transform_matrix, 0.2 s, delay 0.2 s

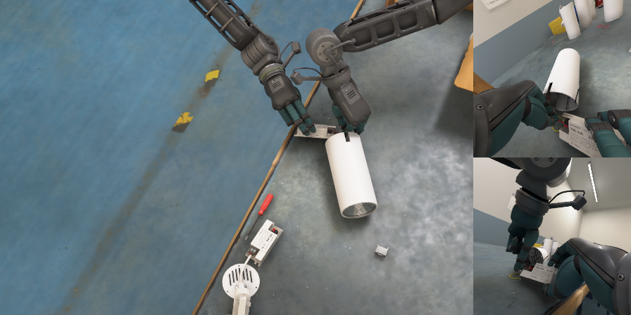R 470 212 32, 35 70 -63, 66 29 69, 34, tips 15 22 124, 23 71 125, 6 71 125, -10 43 56. L 452 298 29, 8 0 -100, -40 -91 -3, 0, tips 9 -44 124, 18 -46 124, 6 -44 68, -10 -42 60. Base. Camera 1242 498 1352, -42 -27 -87, -42 90 -8
right matrix: -0.668 0.657 0.349 0.470 0.653 0.294 0.698 0.212 0.355 0.695 -0.625 0.032; gripper: 0.034; thumb: 0.015 0.022 0.124; index: 0.023 0.071 0.125; middle: 0.006 0.071 0.125; ring: -0.010 0.043 0.056
left matrix: 0.912 -0.404 0.078 0.452 -0.405 -0.914 -0.004 0.298 0.073 -0.027 -0.997 0.029; gripper: 0.000; thumb: 0.009 -0.044 0.124; index: 0.018 -0.046 0.124; middle: 0.006 -0.044 0.068; ring: -0.010 -0.042 0.060
base: 0.000 0.000 0.000

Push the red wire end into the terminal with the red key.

right matrix: -0.668 0.657 0.351 0.471 0.655 0.294 0.696 0.212 0.354 0.695 -0.626 0.033; gripper: 0.019; thumb: 0.018 0.053 0.114; index: 0.022 0.056 0.121; middle: 0.005 0.057 0.120
left matrix: 0.912 -0.404 0.078 0.451 -0.405 -0.914 -0.005 0.300 0.073 -0.027 -0.997 0.028; thumb: 0.015 -0.048 0.123; index: 0.018 -0.044 0.123; middle: 0.006 -0.044 0.067; ring: -0.010 -0.041 0.060
